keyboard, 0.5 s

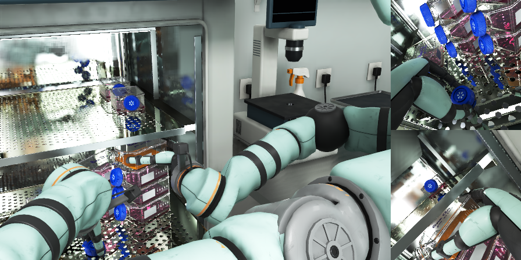R -108 294 695, -93 0 36, 36 0 93, 81, tips 13 -1 106, 18 97 99, 4 98 101. L -188 423 576, 18 97 19, 66 2 -75, 17, tips 12 -19 104, 14 -61 106, 6 -38 52. Camera 1416, -1 34 94, 100 2 0

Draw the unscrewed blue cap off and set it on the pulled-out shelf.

R> thumb 0 -15 -6 index 0 11 -8 middle 0 9 -7 L> z12 thumb 0 11 0 index -1 -12 -1 middle 0 1 4
